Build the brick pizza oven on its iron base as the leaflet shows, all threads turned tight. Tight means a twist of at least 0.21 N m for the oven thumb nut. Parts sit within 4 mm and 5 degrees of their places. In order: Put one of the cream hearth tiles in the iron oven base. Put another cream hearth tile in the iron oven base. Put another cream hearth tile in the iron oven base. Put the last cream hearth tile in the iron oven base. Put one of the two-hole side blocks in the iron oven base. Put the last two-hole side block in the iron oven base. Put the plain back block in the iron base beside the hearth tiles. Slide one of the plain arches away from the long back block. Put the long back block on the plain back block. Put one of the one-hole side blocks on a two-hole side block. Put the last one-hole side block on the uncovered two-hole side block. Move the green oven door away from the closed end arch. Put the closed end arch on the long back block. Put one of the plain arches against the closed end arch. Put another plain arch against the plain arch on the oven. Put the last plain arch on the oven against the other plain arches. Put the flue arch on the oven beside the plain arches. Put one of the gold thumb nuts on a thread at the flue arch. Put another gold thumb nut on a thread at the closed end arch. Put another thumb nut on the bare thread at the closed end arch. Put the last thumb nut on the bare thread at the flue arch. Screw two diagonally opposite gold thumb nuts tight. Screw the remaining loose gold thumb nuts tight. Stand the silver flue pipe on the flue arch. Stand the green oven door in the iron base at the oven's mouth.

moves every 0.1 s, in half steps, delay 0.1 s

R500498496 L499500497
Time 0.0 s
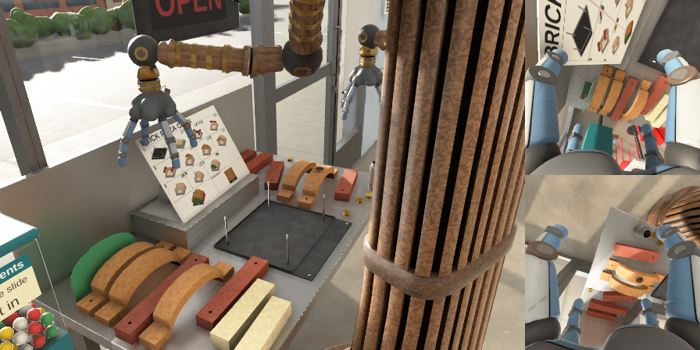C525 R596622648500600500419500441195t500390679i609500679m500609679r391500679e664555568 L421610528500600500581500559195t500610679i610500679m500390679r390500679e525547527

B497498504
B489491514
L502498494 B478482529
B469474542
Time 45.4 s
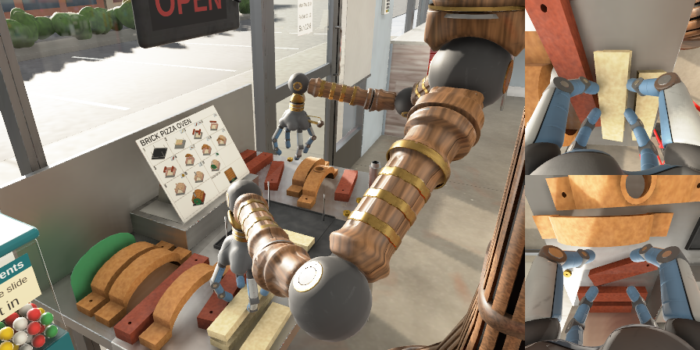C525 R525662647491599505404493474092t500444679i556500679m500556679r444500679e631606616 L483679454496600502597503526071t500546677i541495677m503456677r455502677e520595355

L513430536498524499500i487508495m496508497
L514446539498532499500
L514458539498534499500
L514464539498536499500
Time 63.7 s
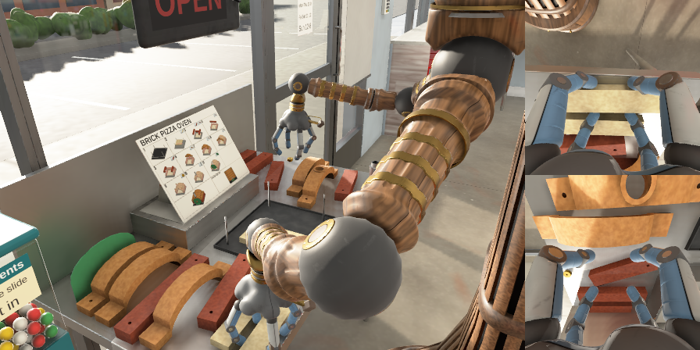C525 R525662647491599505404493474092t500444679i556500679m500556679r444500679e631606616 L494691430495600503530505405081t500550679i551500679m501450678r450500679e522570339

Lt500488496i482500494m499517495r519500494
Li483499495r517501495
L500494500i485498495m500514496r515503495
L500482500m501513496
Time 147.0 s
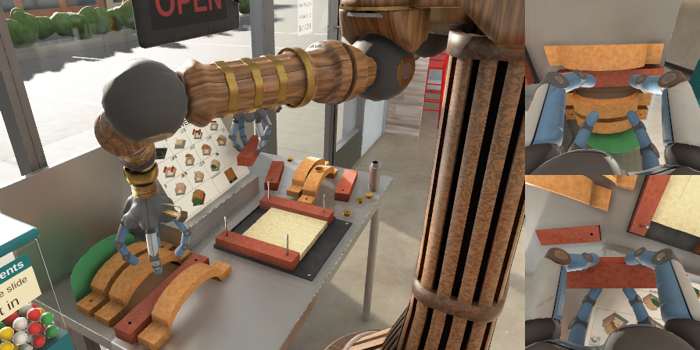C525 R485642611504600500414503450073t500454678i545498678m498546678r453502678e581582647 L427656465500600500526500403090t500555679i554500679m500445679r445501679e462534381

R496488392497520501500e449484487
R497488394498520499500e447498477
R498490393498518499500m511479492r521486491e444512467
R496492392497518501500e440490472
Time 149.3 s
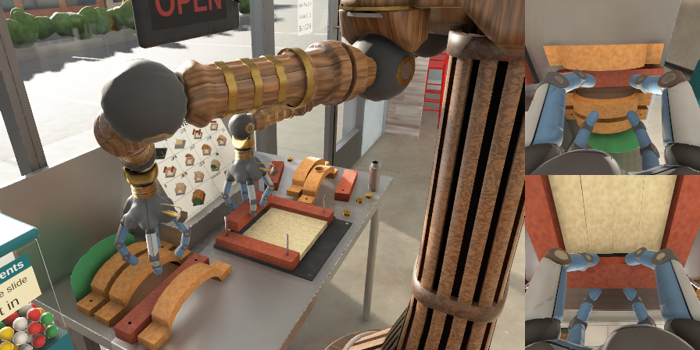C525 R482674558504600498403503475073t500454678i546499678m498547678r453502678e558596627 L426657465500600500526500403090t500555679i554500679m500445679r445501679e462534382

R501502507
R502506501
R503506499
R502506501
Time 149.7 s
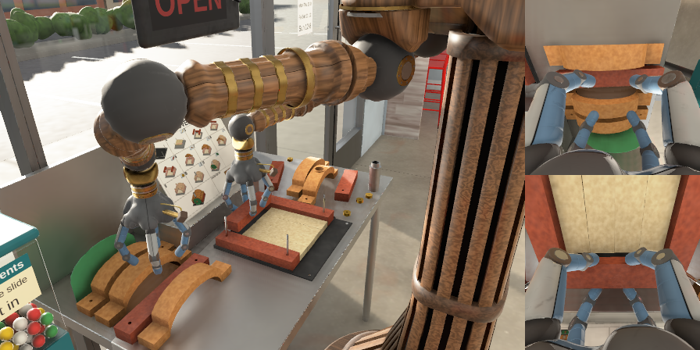C525 R482676559504600498403503475073t500454678i546499678m498547678r453502678e559596627 L427657465500600500526500403090t500555679i554500679m500445679r445501679e462534382

hold
hold
hold
hold
R504504500
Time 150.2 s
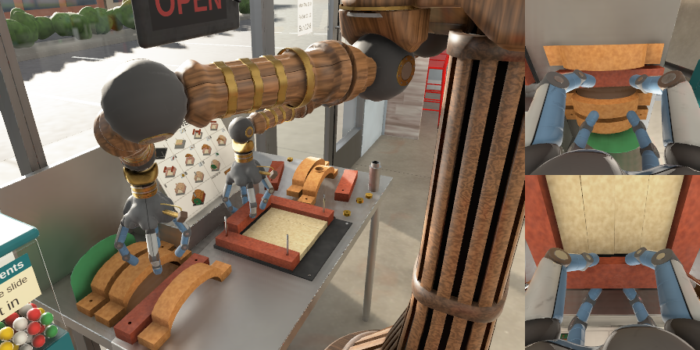C525 R482678559504600498403503475073t500454678i546499678m498547678r453502678e559597627 L427657465500600500526500403090t500555679i554500679m500445679r445501679e462534382

R504514500
R507516499
R508514497
R508516497
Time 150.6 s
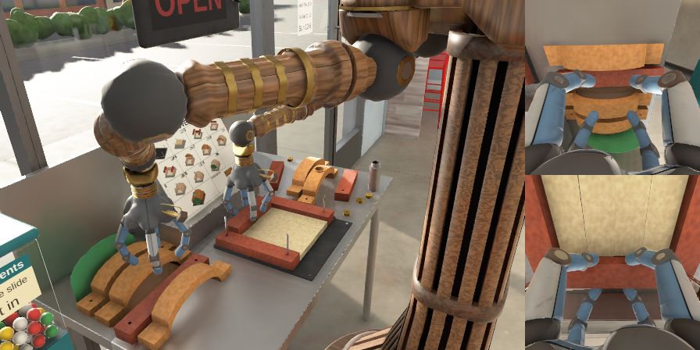C525 R482682558504600498403503475073t500454678i546499678m498547678r453502678e560599626 L426657465500600500526500403090t500555679i554500679m500445679r445501679e462534382

R505520498t499512496i485505494m505484494r517494494
R504512500t500504499i495503499m504494499r506496499
Rt500499500i501500500m500501500r499500500
Rt500499500m501501500r499499500
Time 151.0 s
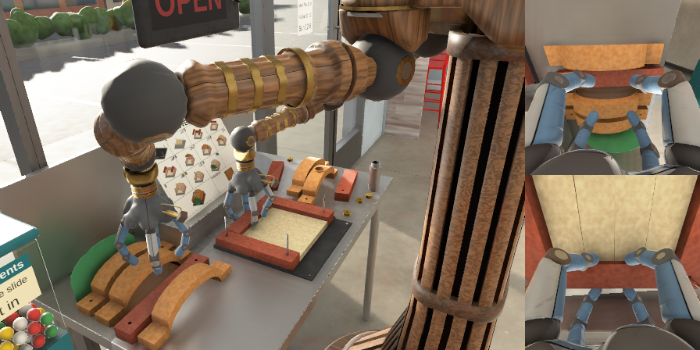C525 R482685558503600498403503475074t500453678i546498678m497547678r453503678e561600625 L427657465500600500526500403090t500555679i554500679m500445679r445501679e462534382

Rt500498500i502501500m501502500r498499500
Rt500498500i503501500m501502500r498499500
Rt500494500i507501500m502506500r495498500
Rt500492500i508502500m503507500r493497500
Rt500495500
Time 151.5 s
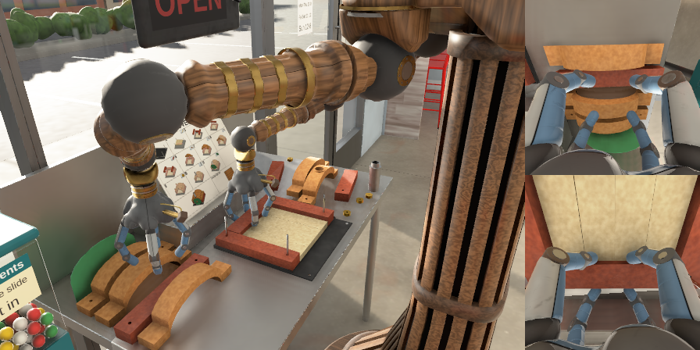C525 R483685558503600498403503475082t500449679i550499678m498551679r449503679e561600625 L427657465500600500526500403090t500555679i554500679m500445679r445501679e462534382

Rr498499500
hold
hold
R504478502e495488507 L516492498t500501500i501500500m500499500
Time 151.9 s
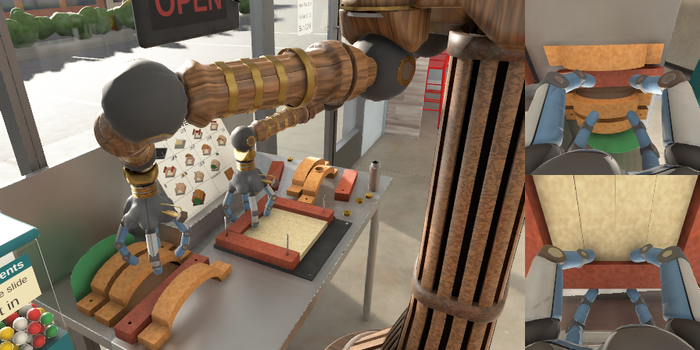C525 R483685558504600498403503475093t500444679i556500678m500556679r444500679e561600625 L427657465500600500526500403090t500555679i554500679m500445679r445501679e462534382

R504456506e496478514 L532490496
R507440518e501472522 L547498492
R512432533e509470530 L559512490500498500500
R517430553498500499500e523466538 L563530490
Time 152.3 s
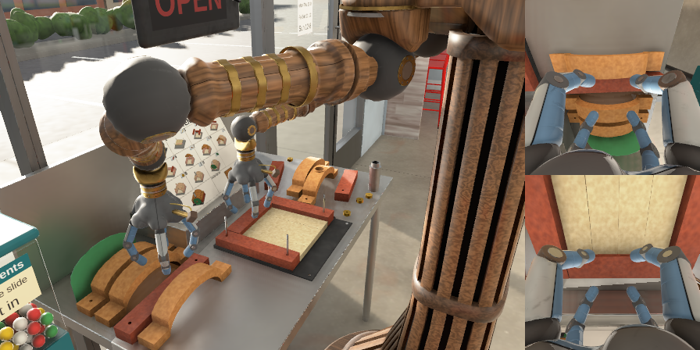C525 R484673562503600498403503475093t500444679i556500678m500556679r444500679e562595630 L436657464500600500526500403091t500555679i555500679m500445679r445501679e465533378

R519436571e536464544 L557542490500498500500
R524452586500494500500e546466546 L537542494
R525464594500490500500e550466545 L518536499
R526474596500488500500 L508520501
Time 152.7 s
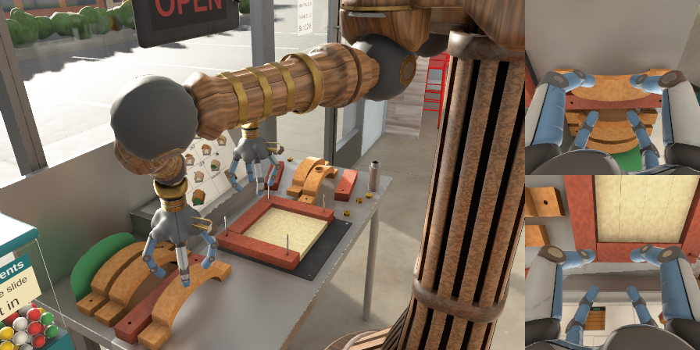C525 R488663577503600498404502472093t500444679i556500678m500556679r444500679e569589638 L444665462500600500527500404091t500555679i555500679m500445679r445501679e466538376

R528482597502486501500
R529488600502486501500
R529492600502486501500e555472530
R529498600502484501500e554472527
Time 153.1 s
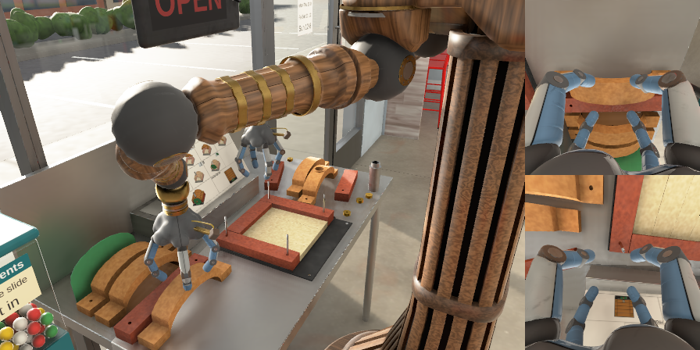C525 R494659602502600499408501460093t500444679i556500678m500556679r444500679e586581649 L444667462500600500527500404091t500555679i555500679m500445679r445501679e466540377

R529500600502484501500e551478522
R527500599501486503500e550480519
R527500599501486503500e547476518
R527504599502486501500
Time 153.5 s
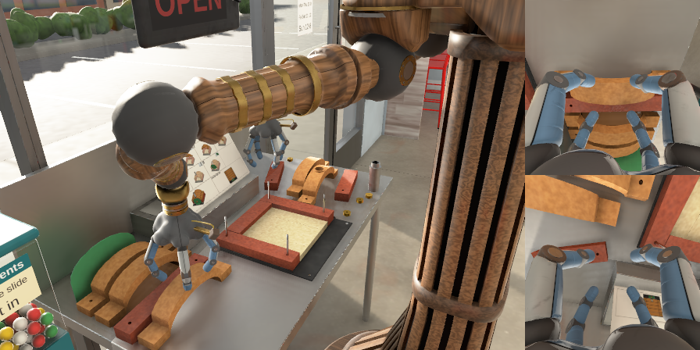C525 R500660624501600499414500450093t500444679i556500678m500556679r444500679e599576654 L444667462500600500527500404091t500555679i555500679m500445679r445501679e466540377

R527508599502488501500
R527512594502490501500
R526516585502492501500e526492505
R521522563e514498502
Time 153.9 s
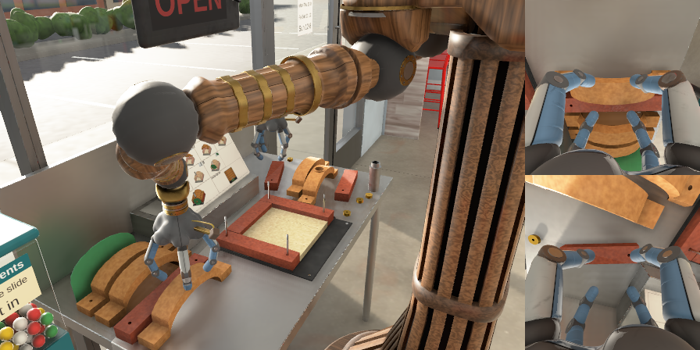C525 R505663645500600500418500442093t500444679i556500678m500556679r444500679e608574655 L444667462500600500527500404091t500555679i555500679m500445679r445501679e466540377

R513524540
R506514518
hold
hold
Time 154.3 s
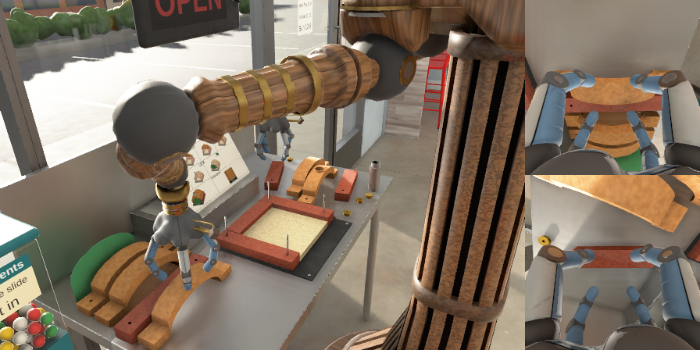C525 R506666651500600500418500442093t500444679i556500678m500556679r444500679e609575655 L444667462500600500527500404091t500555679i555500679m500445679r445501679e466540377

hold
L502514501
L502528501
L502530501498498499500
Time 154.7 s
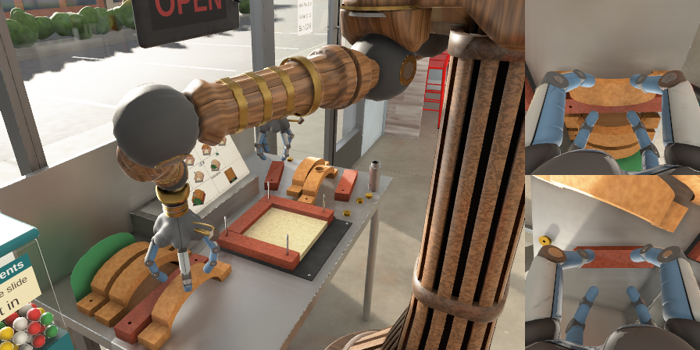C525 R507666651500600500418500442093t500444679i556500678m500556679r444500679e609575655 L444670463500600500527500404091t500555679i555500679m500445679r445501679e465543377

L502524501
L503520499
L503516499
L503508499
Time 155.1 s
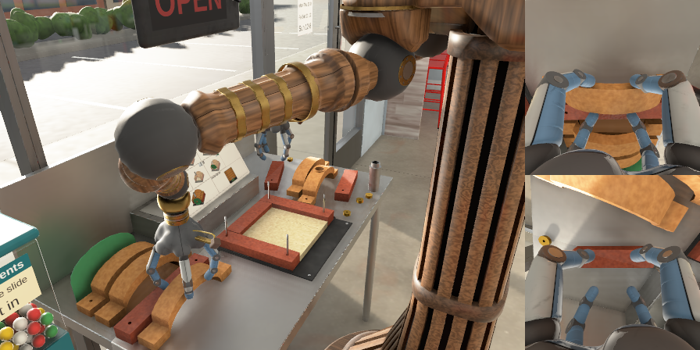C525 R506666651500600500418500442093t500444679i556500678m500556679r444500679e609575655 L444675463501600499528499404091t500555679i555500679m500445679r445501679e465546378

L502502501
hold
Lt500497500i498500500m500503500r503499500
Lt500495500i495500500m500505500r505499500
Lt500495500m500505500r505500500
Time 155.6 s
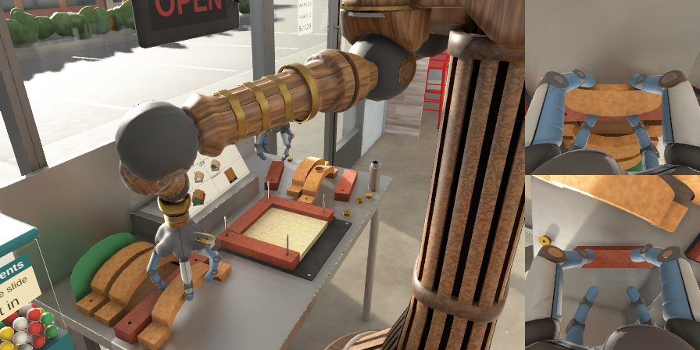C525 R506666651500600500418500442093t500444679i556500678m500556679r444500679e609575655 L444676463501600499528499404088t500554679i554500679m500446679r446500679e465547379

Lt500495500i495500500m500505500r505500500
Lt500501500i501500500m500505500r505500500
Lt500501500m500505500r505500500
Lt500496499i495500499m500504499r504500499
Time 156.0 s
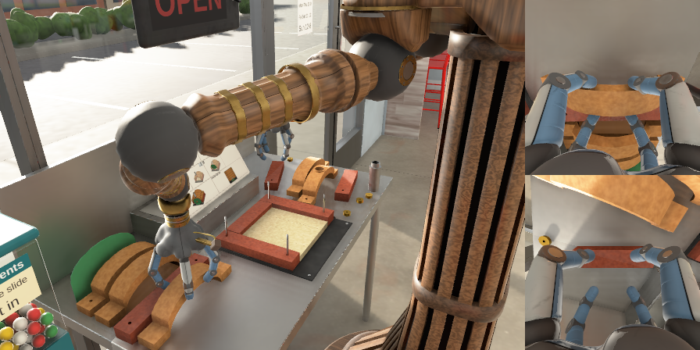C525 R506666651500600500418500442093t500444679i556500678m500556679r444500679e609575655 L444676463500600499528499404081t500552679i553500679m500452679r451500679e465547379

Lt500488497i484500496m500512496r512500496
Lt500482494i476499492m501520492r520501492
Lt500481494i476499492m501522492r523501492
L505498498t500483494r522503492
L517494490i479497493m503521492
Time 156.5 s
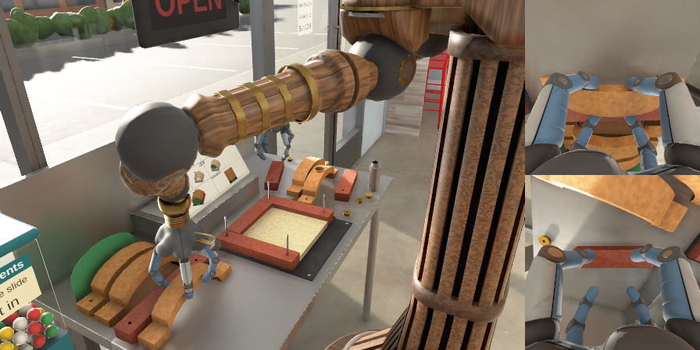C525 R506666651500600500418500442093t500444679i556500678m500556679r444500679e609575655 L444676463501600499528499404075t500548678i547502678m499454678r454498678e465547379

L534494482i481497493r522505492e512494483
L545494476i481496494e513488480
L547494472
L543496475
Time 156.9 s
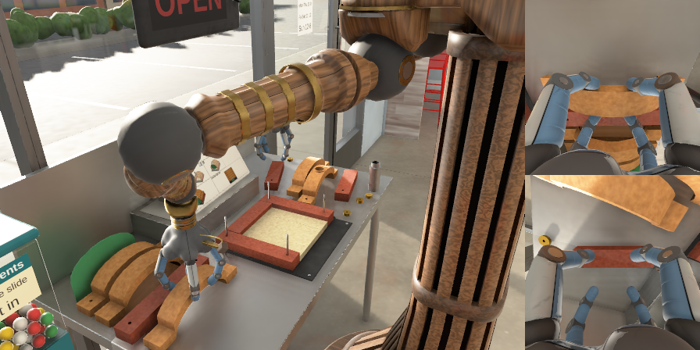C525 R506666651500600500418500442093t500444679i556500678m500556679r444500679e609575655 L450676459500600500528500404074t500547678i546502678m498454678r454498678e467546375

L535498478500500500500t500488496i486496495m503516494r516504494
L523498486t500496499i495499499m501506499r506502499
Lt500501500i501500500m500499500r499500500
Lt500502500i501500500
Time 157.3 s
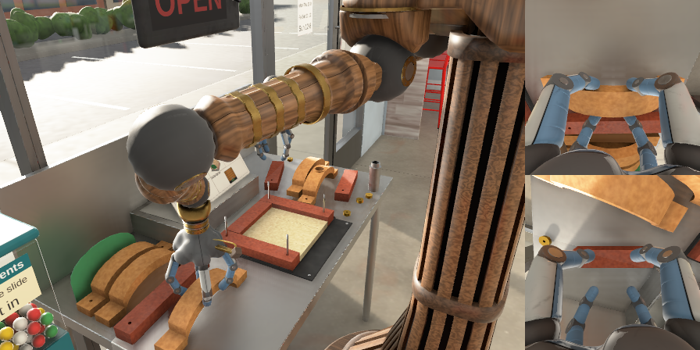C525 R507666651500600500418500442093t500444679i556500678m500556679r444500679e609575655 L457676455500600500528500404075t500548678i546502678m497453678r453497678e471546370

Lt500502500i502500500m501499500r499501500
Lt500502500i503500500m501499500r499501500
Lt500505500i507500500m502494500r494502500
Lt500505500i506499500m503493500r493503500
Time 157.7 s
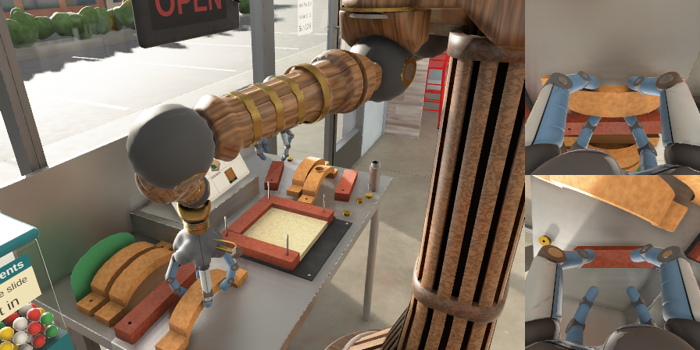C525 R506666651500600500418500442093t500444679i556500678m500556679r444500679e609575655 L457676455500600500528500404080t500551678i549502678m497451678r450497679e471546370

Li505498500m504492500r493504500
Lm502497500r497502500
hold
Lr501500500
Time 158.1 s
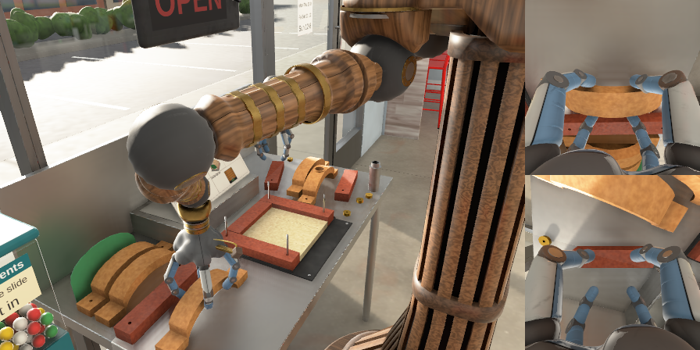C525 R506666651500600500418500442093t500444679i556500678m500556679r444500679e609575655 L457676455500600500528500404092t500555678i555500678m500443679r444500679e471546370

Lt500501500
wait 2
L502480501t500499500i499500500m500502500r502500500
L497458503t500495499i493500499m500508498r508500498
L484442506501500503500t500499500i498500500m500502500r502500500
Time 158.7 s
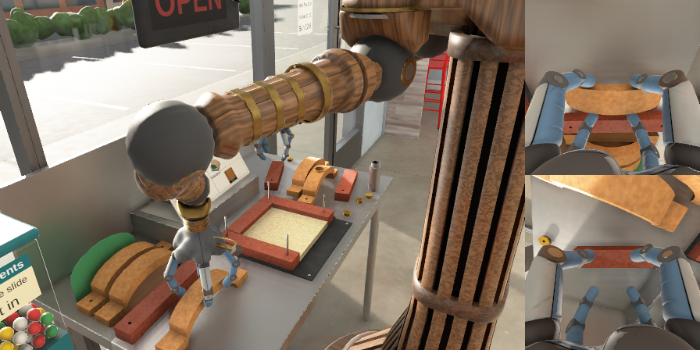C525 R506666651500600500418500442093t500444679i556500678m500556679r444500679e609575655 L457673455500600500528500404091t500555678i555500678m500445679r445500679e471545370

L468438513504500506500i501500501m500499501r498500501
L446450525506500511500t500502501e491470511
L424470535509498515500e482486521
L415498540510498517500e481516520
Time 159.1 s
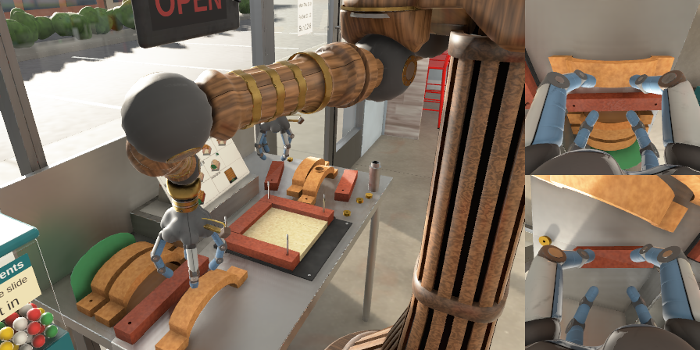C525 R507666651500600500418500442093t500444679i556500678m500556679r444500679e609575655 L447661460494600503528505404090t500555679i554500679m500446679r445500679e471536370

L420524535510498517500
L438552528507498514500
L457568519504498511500
L481566509
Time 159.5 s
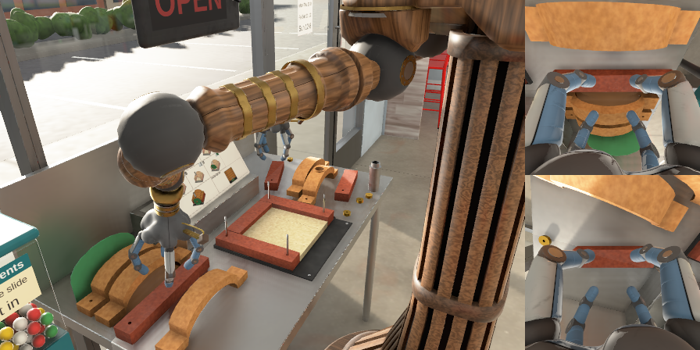C525 R506666651500600500418500442093t500444679i556500678m500556679r444500679e609575655 L429671467483598509529513405090t500555679i554500679m500445679r445500679e467547376

L495550502503500503500
L502526501e497518507
Le495502507
hold
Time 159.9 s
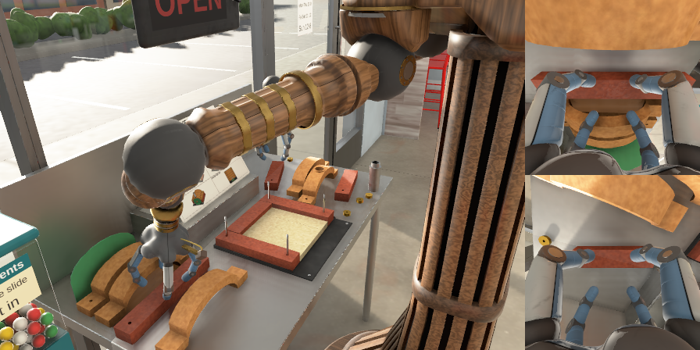C525 R506666651500600500418500442093t500444679i556500678m500556679r444500679e609575655 L428678468482598510528515405090t500555679i554500679m500445679r445500679e467553377

hold
L503518499
L503536499
L503534499
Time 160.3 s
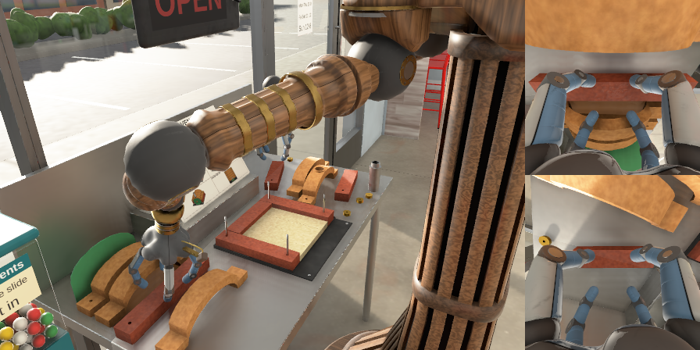C525 R507666651500600500418500442093t500444679i556500678m500556679r444500679e609575655 L428681468482598510528515405090t500555679i554500679m501445679r445500679e467554377

L503524499
L503518499m499500500
L503514499
L503512499
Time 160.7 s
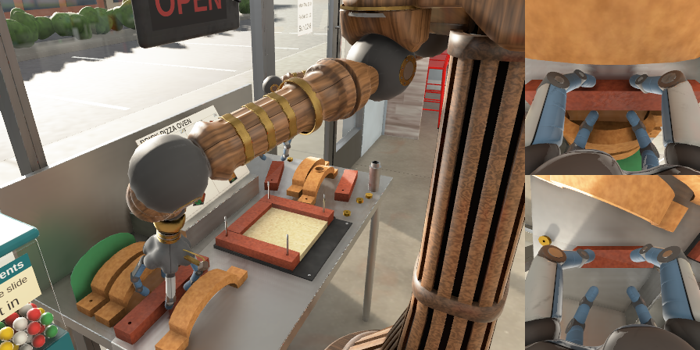C525 R506666651500600500418500442093t500444679i556500678m500556679r444500679e609575655 L429687468482598510528515405090t500555679i554500679m500445679r445500679e467559378

L502512501
hold
L501500498
Lt500497500i497500500m500503500r504500500
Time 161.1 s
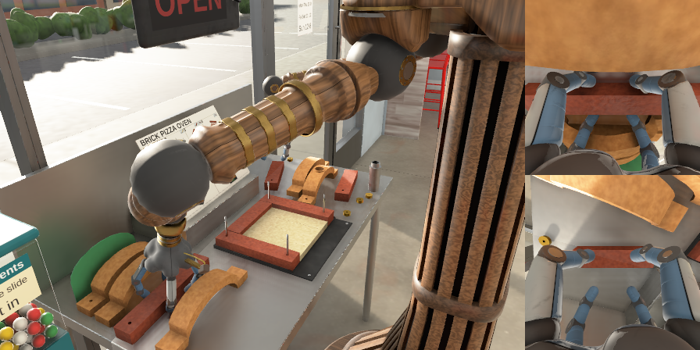C525 R506666651500600500418500442093t500444679i556500678m500556679r444500679e609575655 L429688468482598510528515405090t500555679i554500679m500445679r445500679e467561378

Lt500495500i495500500m500505500r506500500
Lt500495500i495500500m500506500
Lt500495500i495500500m500500499r500500499
Lt500499500i499500500m500502499r503500499
Lt500492497i488500496m500513496r514500496
Lt500485495i478500492m501525492r526500492
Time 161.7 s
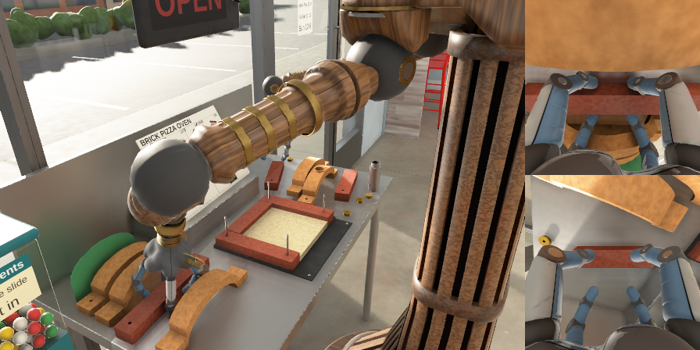C525 R506666651500600500418500442093t500444679i556500678m500556679r444500679e609575655 L428688468482598510528515405083t500550679i550500679m499447679r447500679e467561378

Lt500480493i471499489m501532489r532501488
L502494501i475497490m502529489
L504484502t500482493i476495491r528504489
L504470502i477494491m504526490r527505490
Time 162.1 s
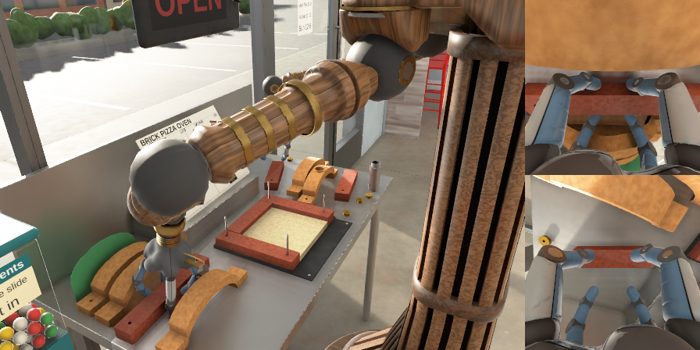C525 R506666651500600500418500442093t500444679i556500678m500556679r444500679e609575655 L428688468482598510529514405075t500547678i544504677m497453678r453497678e467560378

L505454504i477493491r526506490
L509444508i476492490r526507490
L522420520e489454504
L528404532499502502500i476490490m505524491r526508490e485446509
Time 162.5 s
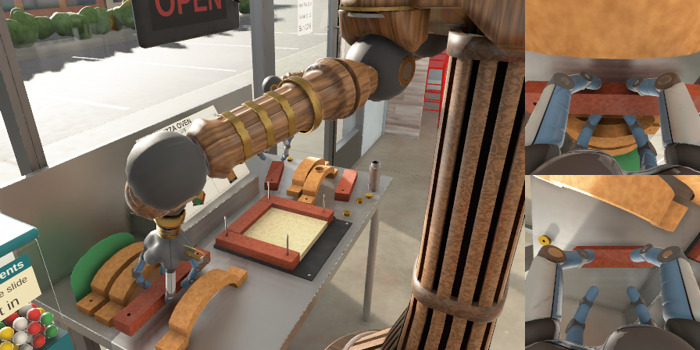C525 R506666651500600500418500442093t500444679i556500678m500556679r444500679e609575655 L430680469482598510529515405074t500547678i545504678m497454678r453497678e467553377

L536402542e482446516
L543408551m506524491r526510490e479456524
L546414559e474466535
Re494504498 L552426566501502498500t500481493i476489490r526511490e468476545
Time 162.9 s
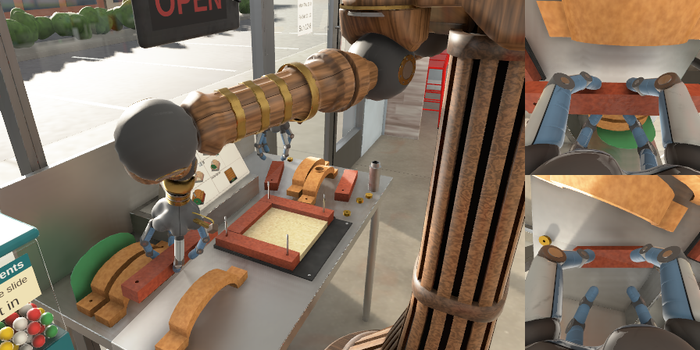C525 R506666651500600500418500442093t500444679i556500678m500556679r444500679e609575655 L438660479481598509528514405074t500547678i545504678m497454678r453498678e463544381

Re494500498 L554444578e461490560
L556464587500502500500i476488490m507524491r526512490e455502574
L556480592e454518587
L556488594500502500500i476487490m508524491r526513490e458528593
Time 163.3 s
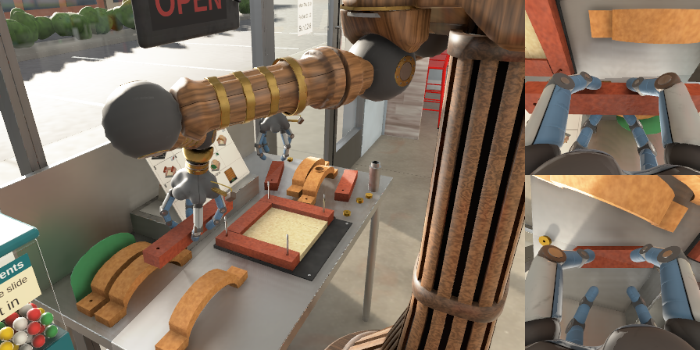C525 R506666651500600500418500442093t500444679i556500678m500556679r444500679e609575655 L448651494482598510527514405074t500547678i545504678m497454678r453498678e457543391

L556494594e462530599
L556494592502502501500i476486490r526514490e468532604
L556492592e473528604
L556492594e479528611
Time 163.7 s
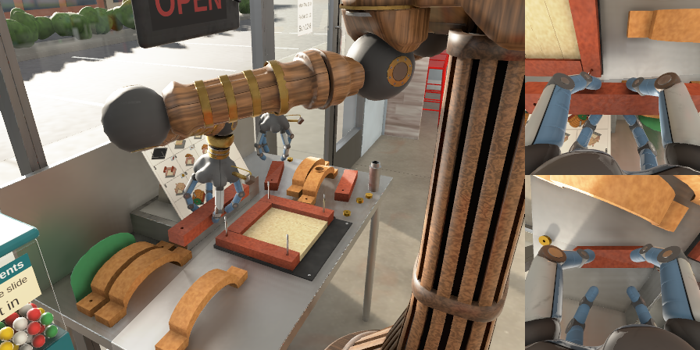C525 R506666651500600500418500442093t500444679i556500678m500556679r444500679e609575655 L459651516482598510526514404074t500547678i545504678m497454678r453498678e448550413

L554492593502502501500i477485490m510524491r526515489e485526611
L555492591e490520609
L555494589501502498500e498520612
L554498588i477484490m511524491r526516489e504526606
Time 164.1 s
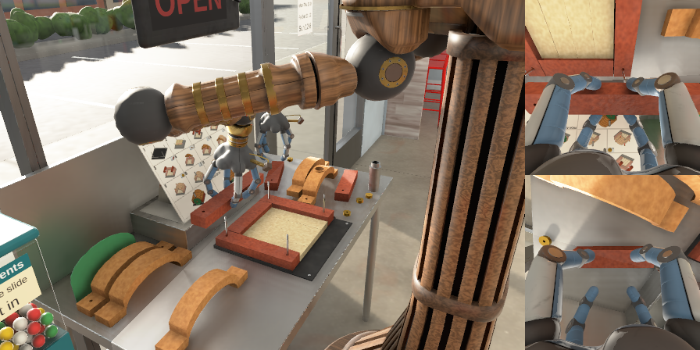C525 R506666651500600500418500442093t500444679i556500678m500556679r444500679e609575655 L472651539482598510525514404074t500547678i545504678m497454678r453498678e444557443

L548506575502502501500e508522593
L538512560e512522575
L525516537i477483490m512524491e510520548
L514518519e508518527
